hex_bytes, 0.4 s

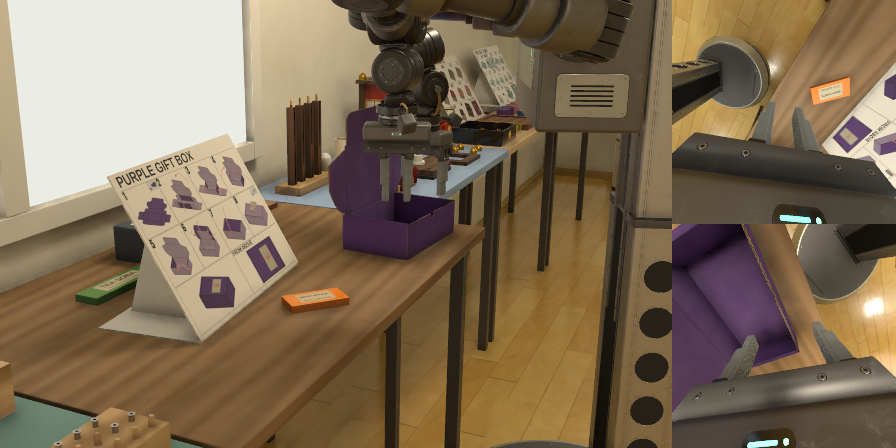R 184 402 1703, 1 100 0, 75 0 -66, 77. L 101 335 1367, 0 100 0, -99 0 12, 25. Base. Camera 546, 0 27 96, 100 0 0

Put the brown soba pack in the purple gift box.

8008008008008008004C7800800800800800800C55A8B83EA82
